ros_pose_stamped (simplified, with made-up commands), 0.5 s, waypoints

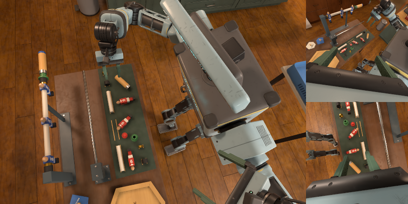R 422 -216 278, 7 41 -91, 100 -5 5, 47. L 253 291 557, 37 -65 -66, -83 -55 8, 110. Base. Camera 446 239 1075, -19 -32 -93, -95 31 9
right_pose: {position: {x: 0.4220, y: -0.2164, z: 0.2779}, orientation: {x: -0.706, y: -0.676, z: -0.170, w: 0.128}}
right_gripper: {position: 0.0471}
left_pose: {position: {x: 0.2526, y: 0.2914, z: 0.5566}, orientation: {x: 0.811, y: -0.415, z: 0.346, w: 0.226}}
left_gripper: {position: 0.1100}
base: {forward: 0.0000, left: 0.0000, turn_left: 0.000}

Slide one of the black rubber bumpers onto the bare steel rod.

right_pose: {position: {x: 0.4490, y: -0.3155, z: 0.1140}, orientation: {x: -0.716, y: -0.675, z: -0.147, w: 0.102}}
base: {forward: -0.0001, left: -0.0002, turn_left: 0.000}
